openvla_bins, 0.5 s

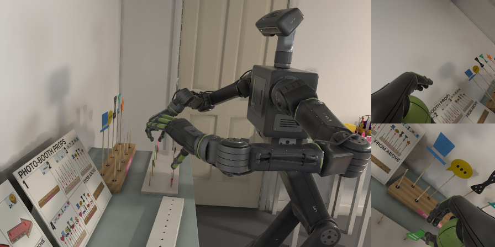R -130 66 1419, -13 96 25, -99 -13 -4, 17, tips 15 31 124, 24 63 125, 7 63 125, -10 41 66, -21 39 59. L -52 55 849, -62 42 66, 39 90 -21, 96, tips 15 12 123, 21 -106 124, 4 -106 125, -13 -107 122, -28 -104 102. Base. Camera 1371, 8 -97 -24

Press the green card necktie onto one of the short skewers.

125 170 139 127 127 127 45 128 128 128 128 128 128 128 128 128 128 128 128 128 128 128 128 128 128 128 128 128 255 128 128 128 128 128 128 128 128 128 128 128 128 128 128 128 128 128 128
